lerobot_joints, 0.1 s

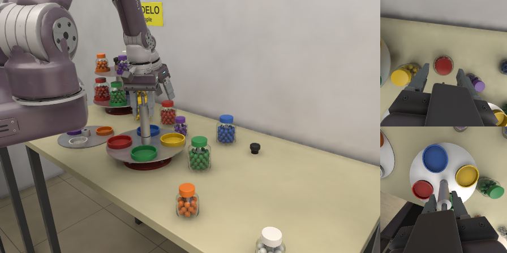R joints -38 31 26 100 1 22 -14, 356 39 164, 0 1 -100, 78 -63 0, 40. L joints 8 43 29 81 -1 6 1, 560 262 131, 35 5 -94, 15 -99 0, 70. Torso joints 832. Base. Camera -46 -817 493, 52 77 -38, 83 -56 -2
{"right_j1.pos": -37.5, "right_j2.pos": 31.4, "right_j3.pos": 26.3, "right_j4.pos": 100.2, "right_j5.pos": 0.5, "right_j6.pos": 21.6, "right_j7.pos": -13.8, "right_grip.pos": 42, "left_j1.pos": 8.2, "left_j2.pos": 43.3, "left_j3.pos": 28.9, "left_j4.pos": 80.8, "left_j5.pos": -1.0, "left_j6.pos": 6.3, "left_j7.pos": 1.1, "left_grip.pos": 74, "t1.pos": 831.9, "forward.pos": 0.0, "left.pos": 0.0, "turn_left.pos": 0.0}

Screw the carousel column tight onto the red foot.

{"right_j1.pos": -37.7, "right_j2.pos": 33.0, "right_j3.pos": 24.8, "right_j4.pos": 101.1, "right_j5.pos": -0.6, "right_j6.pos": 20.6, "right_j7.pos": -40.4, "right_grip.pos": 42, "left_j1.pos": 8.2, "left_j2.pos": 42.7, "left_j3.pos": 31.6, "left_j4.pos": 78.5, "left_j5.pos": -1.0, "left_j6.pos": 6.4, "left_j7.pos": 1.0, "left_grip.pos": 74, "t1.pos": 836.1, "forward.pos": -0.1, "left.pos": 0.0, "turn_left.pos": 0.0}
